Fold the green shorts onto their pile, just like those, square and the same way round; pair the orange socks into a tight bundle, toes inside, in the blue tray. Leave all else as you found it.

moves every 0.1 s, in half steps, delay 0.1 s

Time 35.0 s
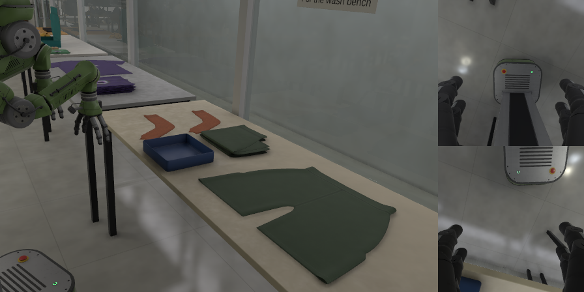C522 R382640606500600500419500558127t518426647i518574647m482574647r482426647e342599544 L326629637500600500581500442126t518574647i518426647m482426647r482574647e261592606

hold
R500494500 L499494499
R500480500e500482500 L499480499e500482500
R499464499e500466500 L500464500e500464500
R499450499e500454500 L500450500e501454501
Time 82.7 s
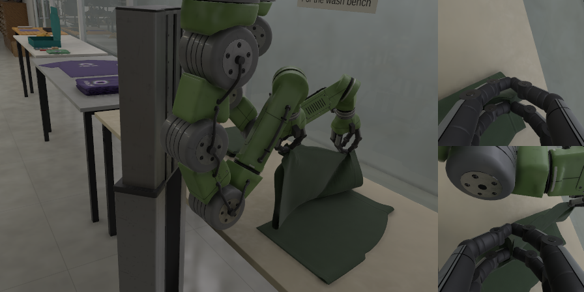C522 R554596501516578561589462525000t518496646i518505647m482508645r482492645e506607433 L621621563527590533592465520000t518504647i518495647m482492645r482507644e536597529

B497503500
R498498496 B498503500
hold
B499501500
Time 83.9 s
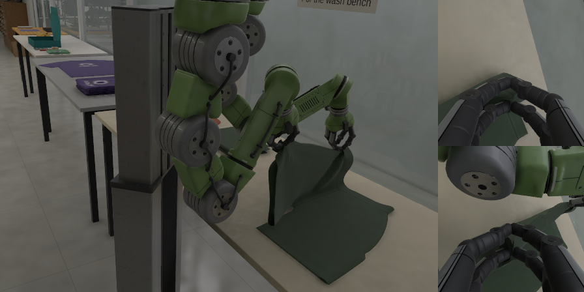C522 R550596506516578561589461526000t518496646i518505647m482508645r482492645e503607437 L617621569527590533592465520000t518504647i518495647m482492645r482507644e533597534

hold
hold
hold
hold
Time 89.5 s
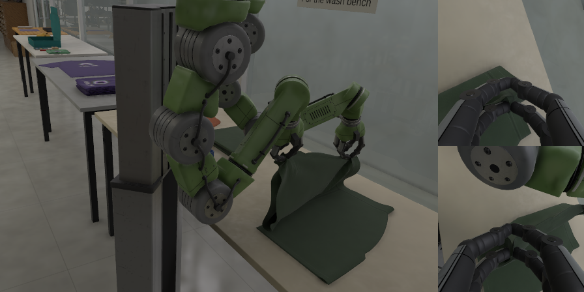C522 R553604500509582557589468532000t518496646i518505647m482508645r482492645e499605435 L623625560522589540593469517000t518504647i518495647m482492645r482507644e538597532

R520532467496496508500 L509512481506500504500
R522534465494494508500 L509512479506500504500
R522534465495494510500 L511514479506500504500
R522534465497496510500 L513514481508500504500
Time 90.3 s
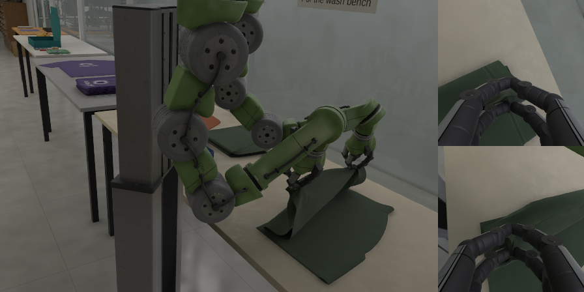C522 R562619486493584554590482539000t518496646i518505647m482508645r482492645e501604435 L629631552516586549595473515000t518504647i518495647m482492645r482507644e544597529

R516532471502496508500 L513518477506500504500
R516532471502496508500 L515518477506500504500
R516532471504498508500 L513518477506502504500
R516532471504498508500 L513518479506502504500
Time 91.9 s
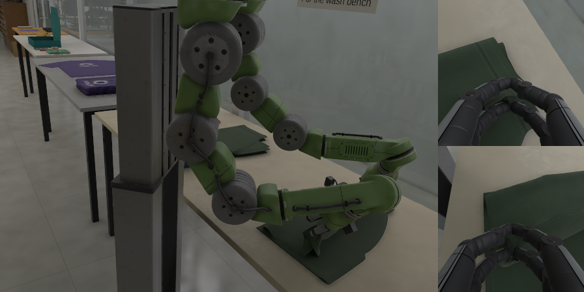C522 R575641467472574561589495546000t518496646i518505647m482508645r482493645e515603433 L640647536508578562598481510000t518504647i518495647m482492645r482507644e560594519

hold
hold
hold
hold
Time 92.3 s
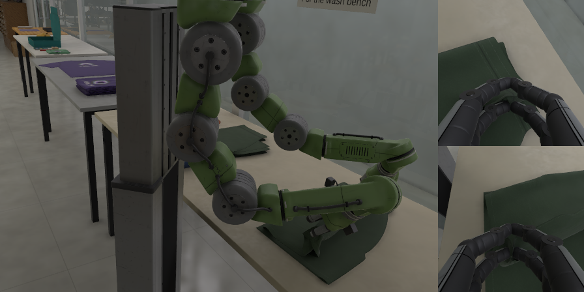C522 R575642467473574561589495546000t518496646i518505647m482508645r482493645e515603433 L640647536508578562598481511000t518504647i518495647m482492645r482507644e560594519

R502504494500500502500 L502502498500500502500
R505508488502500504500 L504506494502500502500
R507512484504498506500 L506508492504500504500
R509516481506498508500 L505508490504498504500
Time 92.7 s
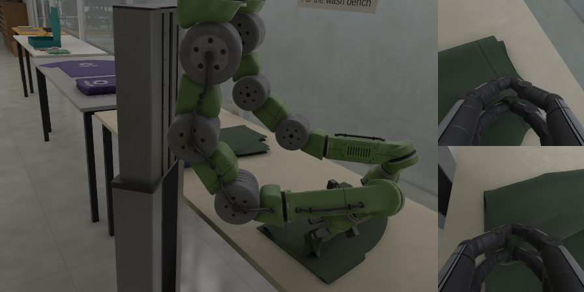C522 R576643465471573562589496546000t518496646i518505647m482508645r482493645e517603433 L640648535507578563598482511000t518504647i518495647m482492645r482507644e562593518

R509516481506498508500 L507508488504498504500
R511516479506496508500 L507510488504500504500
R511518477506496508500 L509510487504500504500
R511520477506498508500 L509512487504498504500
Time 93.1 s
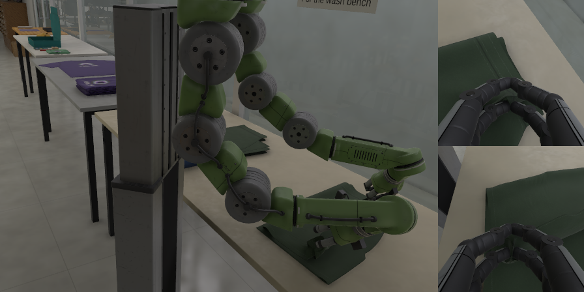C522 R578646461465568565588499548000t518496646i518505647m482508645r482493645e522600431 L642650532504576565598485511000t518504647i518495647m482492645r482507644e566590515

R513520475506498508500 L509512487504498504500
R513520475506496508500 L509512487506498504500
R513518475506496508500 L509510487506500506500
R511518477506498508500 L509508489504500506500
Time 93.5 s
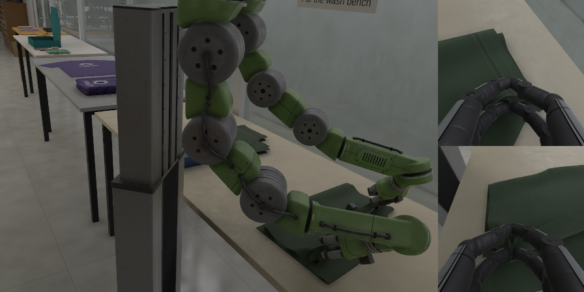C522 R581651457460562568587501550000t518496646i518505647m482508645r482493645e530598429 L644653529500573568599488512000t518504647i518495647m482492645r482507644e573586512

R509518479506498508500 L508508492504500504500e537472484
R507518480504498508500 L506508492504498502500
R507514482502498506500 L506508492504498502500
R505508486502498504500 L506502494502500502500
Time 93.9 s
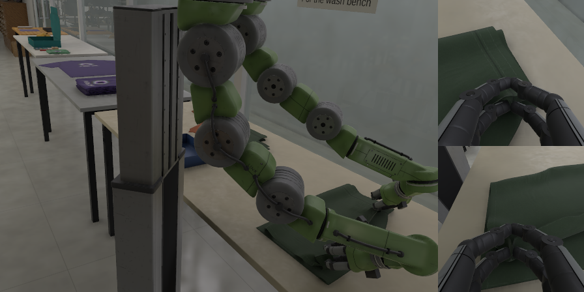C522 R583654453456556570586503551000t518496646i518505647m482508645r482493645e538596425 L646655527498571570599491512000t518504647i518495647m482492645r482507644e581580508

R501506490
hold
hold
hold
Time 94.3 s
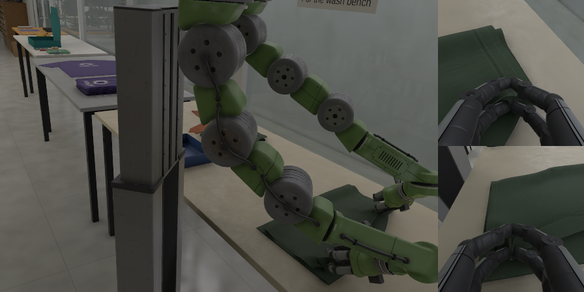C522 R585655452454554571585504552000t518496646i518505647m482508645r482493645e542595424 L647656526497570571599492512000t518504647i518495647m482492645r482507644e586572505

hold
hold
hold
R496500498t500530478i500456464m500460470r500539471 Lt500469478i500544463m500540471r500462472
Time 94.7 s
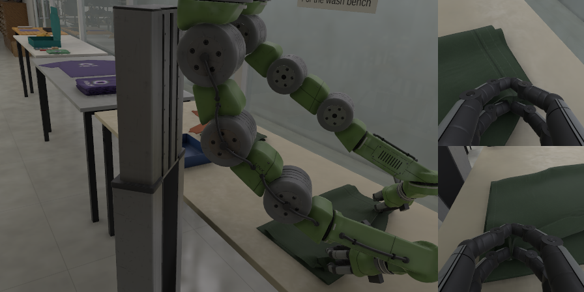C522 R584655452455554570585504552000t518496646i518505647m482508645r482493645e542595424 L647656526497571571599492512000t518504647i518495647m482492645r482507644e586572505

R494500498t500519488i500470480m500472484r500527485 L496496506t500481488i500530480m500528485r500474486
Rt500499498i500496496m500495498r500504498 L496496508t500501497i500504495m500505498r500496498
R494500496t500491500i500508499m500505501r500495501 Lt500509500i500492499m500495501r500506502e506492502
Ri500508500r500493502 Lm500495501r500507502
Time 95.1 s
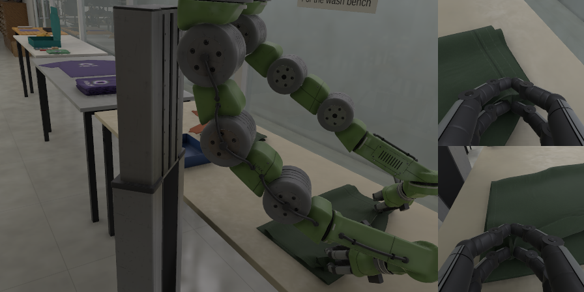C522 R584655452455555570585504552000t518495646i518505647m482509646r482493645e542595424 L647656526497570571599492512000t518505646i518495647m482491646r482507645e587572505

Rt500495501m500503501r500493502 Lm500495501r500507502
Rr500497501 Lr500503501
Rt500497500i500504500m500503500r500497500 L496496502t500503500i500497500m500496501r500503500
R496496502t500497500 Lt500503500i500497500m500496500
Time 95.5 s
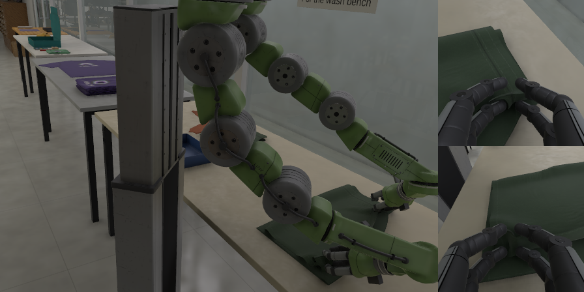C522 R584656451454555570585504552010t518487647i518513647m482514647r482486647e541595424 L647656527497570571599492512010t518513647i518487646m482486647r482514647e587571505

L496496504m500496500
R496498500
Rt500497500i500503500m500503500r500497500 Lt500503500i500497500m500496500r500503500
Le496508502
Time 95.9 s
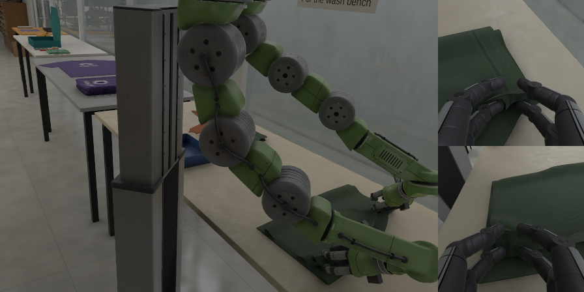C522 R584655451454555570585504552016t518484646i518516646m482516646r482484647e541595424 L648656527497570571599492512015t518516647i518484646m482482647r482516647e587571505

Re508492498
hold
Rt500497500i500503500m500503500r500497500 Lt500503500i500497500m500497500r500503500
R496498500
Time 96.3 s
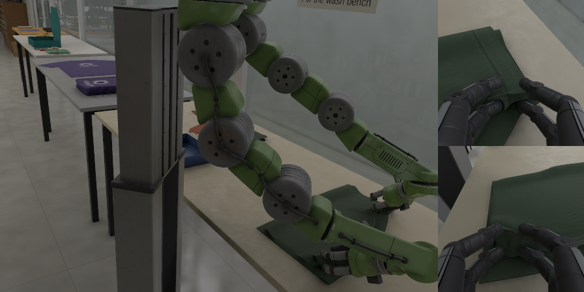C522 R584655451454555570585504552021t518482646i518518646m482518646r482482647e541594424 L648656527497570571599492512020t518518647i518482646m482480646r482518647e587572506

Lm500497501
hold
Rt500497500i500503500m500503500r500497500 L494496504t500503500i500497500m500496501r500503500
Lm500496500
Rt500498500 Lt500502500
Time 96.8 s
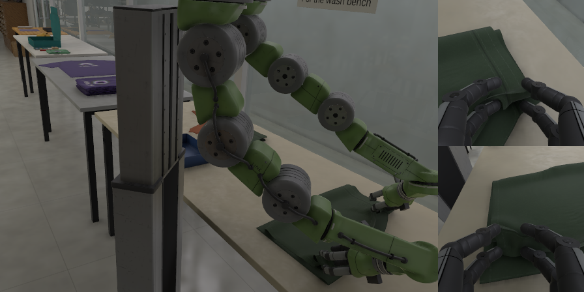C522 R583655451454555570585504552027t518478646i518521646m482521646r482479647e541594424 L648656527497570571599492512026t518522647i518479647m482477647r482521647e587572506

hold
Rt500498500i500503500m500503500r500497500 Lt500502500i500497500m500496500r500503500
Lm500496500
R496498500t500498500 Lt500502500
hold
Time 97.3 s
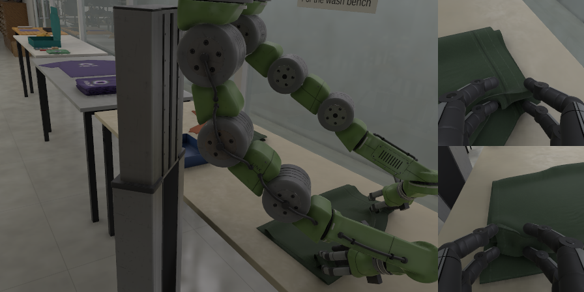C522 R583655451454555570585504552034t518475646i518525647m482524646r482475647e541594424 L648656527497570571599492512034t518525647i518475647m482473647r482525647e587572506

Rt500497500i500503500m500503500r500498500 Lt500503500i500497500m500496500r500503500
Rm500503500r500497500
hold
hold
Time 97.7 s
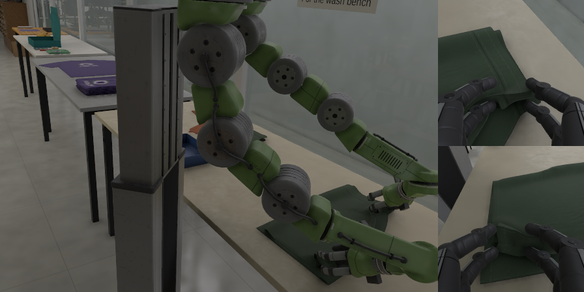C522 R583655451454555570585504552039t518472646i518527647m482527646r482473647e541594424 L648656527497570571599492512039t518528647i518473647m482470646r482528647e587572506

Rt500498500i500502500m500503500r500498500 Lt500503500i500497500m500497500r500502500
Ri500502500 L496496502
R498498500498500498500t500498500 L496496502498500498500t500502500i500498500e496512504
R498494500496500496500 L498496502496500496500e479536511
R498492500492500494500 L494492502494500496500e465554516
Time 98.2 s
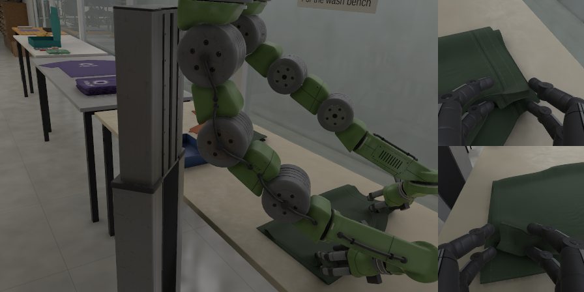C522 R583655451455555570585504552044t518470647i518530647m482530646r482470647e541594424 L648656527497571571599492512045t518531647i518470647m482468646r482530647e586573506

R498488500490500495500 L492488502494500496500m500500501e467548516
R500484500492500494500 L494484500494500496500m500501501
R500482498492500494500 L496482498494500496500m500502500
R502480496492498492500 L498478498494500494500
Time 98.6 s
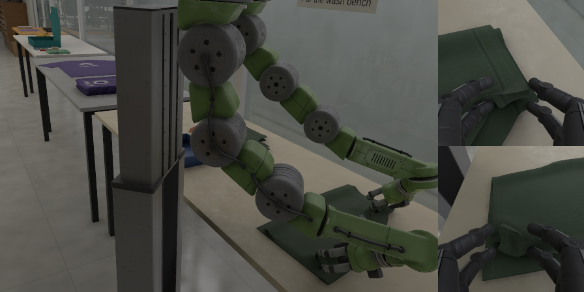C522 R583653451457561566586504552045t518470647i518530647m482530646r482470647e538594426 L648654527499574567599490513045t518531647i518470647m482467647r482530647e579583509

R502478496490498493500 L498478498494500494500
R504476496490500495500 L498476498494500496500
R502474496492500494500 L498472496494500496500
R504472496492500494500 L498470496494500496500
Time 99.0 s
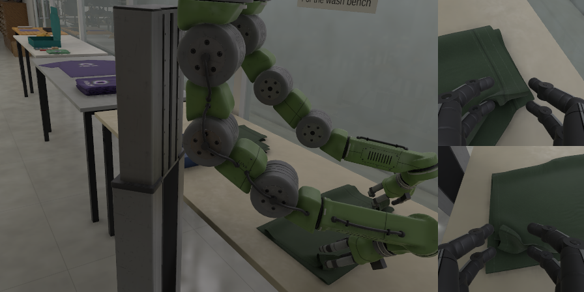C522 R585649450460568561585504552045t518470647i518530647m482530646r482470647e535593427 L648650526502577563598487513045t518531647i518470647m482469647r482530647e575588511

R504470496492500494500 L496470494494500496500
R504470494492500494500 L496470494494500494500
R504470494490500495500 L498470494496500494500
R504470496492500494500 L500472496496500496500
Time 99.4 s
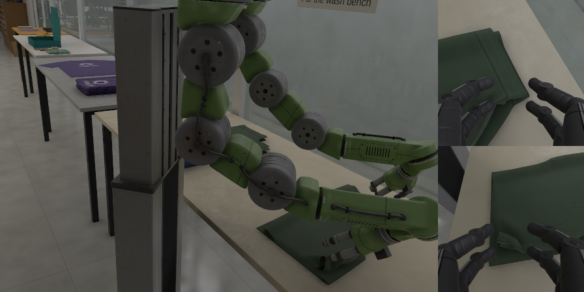C522 R586644448463573557586503551045t518470647i518530647m482530646r482470647e533589427 L648644525504580560598484514045t518531647i518470647m482469647r482530647e572590513

R502480498494500496500 L500482498496500498500
L498492500
hold
hold
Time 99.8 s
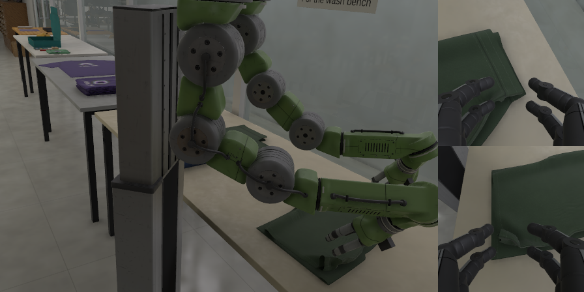C522 R587640448465577553586503551045t518470647i518530647m482530646r482470647e532586428 L648640524506582557597483514045t518531647i518470647m482469647r482530647e571590513

hold
hold
hold
R498498502
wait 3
R491500515498498496500e490502507 L494496500r500501500
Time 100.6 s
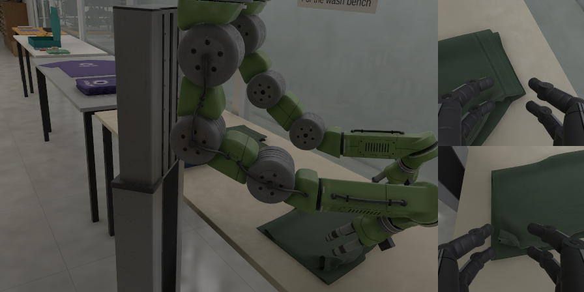C522 R587640448465577553586503551045t518470647i518530647m482530646r482470647e533586428 L648640524506582558597483514045t518531647i518470647m482469647r482530647e571590513

R486502529494498492500e479508515 L492496498498500500500t500501500i500499500m500499500r500502500
R484504535490498493500e473514518 L490494499496500500500
R486504535490498493500e477518515 L488494501496500500500t500502500i500498500m500498500r500502500
R486506533492498492500e479516515 L490494501
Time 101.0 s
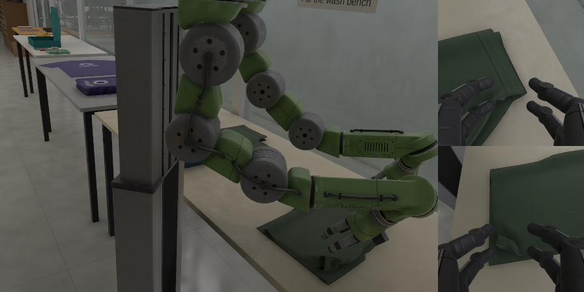C522 R585641452467580550585502552045t518470647i518530647m482530646r482470647e528587431 L647640524506582556597483515046t518531647i518469647m482469647r482531647e570590513

R488508531492498492500 L490494499496500500500t500502500i500498500m500498500r500502500
R488510527492498492500 L490494497496502500500
R487510525492498492500 L488494499496502500500t500502500i500498500m500498500r500502500
R489510523492498492500 L488494499496500500500
